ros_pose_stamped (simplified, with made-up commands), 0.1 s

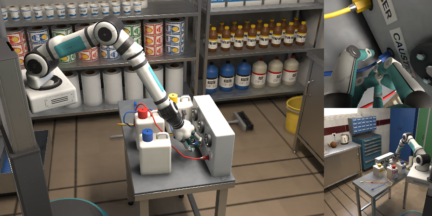R 599 -388 65, 52 -5 -85, -12 -99 -2, 37, tips 0 -26 147, -16 4 116, 16 21 147, -16 21 147, 21 8 90. Base. Camera -238 -1560 1071, 43 75 -49, 87 -50 -1
pose: {position: {x: 0.5992, y: -0.3883, z: 0.0655}, orientation: {x: 0.961, y: -0.060, z: 0.270, w: 0.008}}
gripper: {position: 0.0370}
thumb: {thumb_x: 0.0000, thumb_y: -0.0265, thumb_z: 0.1469}
index: {index_x: -0.0155, index_y: 0.0036, index_z: 0.1158}
middle: {middle_x: 0.0157, middle_y: 0.0214, middle_z: 0.1465}
ring: {ring_x: -0.0157, ring_y: 0.0213, ring_z: 0.1466}
little: {little_x: 0.0207, little_y: 0.0077, little_z: 0.0898}
base: {forward: 0.0000, left: 0.0000, turn_left: 0.000}

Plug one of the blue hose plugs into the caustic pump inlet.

pose: {position: {x: 0.5989, y: -0.3870, z: 0.0706}, orientation: {x: 0.956, y: -0.029, z: 0.293, w: -0.011}}
gripper: {position: 0.0371}
index: {index_x: -0.0176, index_y: 0.0063, index_z: 0.1121}
middle: {middle_x: 0.0159, middle_y: 0.0215, middle_z: 0.1462}
ring: {ring_x: -0.0154, ring_y: 0.0210, ring_z: 0.1465}
little: {little_x: 0.0199, little_y: 0.0067, little_z: 0.0932}
